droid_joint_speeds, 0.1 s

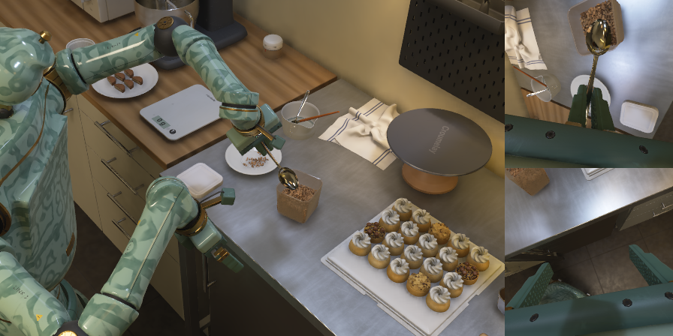R joints 89 41 -63 114 -139 105 0, 526 -124 164, 40 29 -87, 58 -81 0, 110. L joints 120 18 -104 80 -138 123 -40, 595 167 180, 26 41 -88, -76 -48 -44, 8. Torso joints 292. Camera 639 -1011 1195, -5 74 -68, 100 8 2

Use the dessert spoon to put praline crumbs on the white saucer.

[0.00, 0.00, 0.00, -0.01, 0.00, 0.00, 0.00, 0.00, -0.41, 0.50, 0.53, 0.67, -0.02, -0.46, 0.72, 1.00, 0.000]
